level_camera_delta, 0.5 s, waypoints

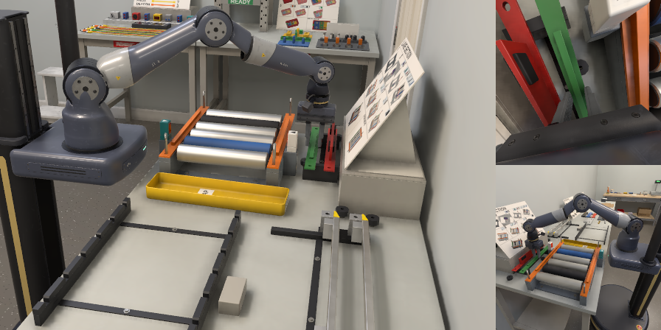R 219 599 1492, 0 100 0, -98 0 17, 26. Base. Camera 666, 1 42 91, 100 -3 0

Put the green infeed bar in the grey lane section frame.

R500498500500500500475 B500501500
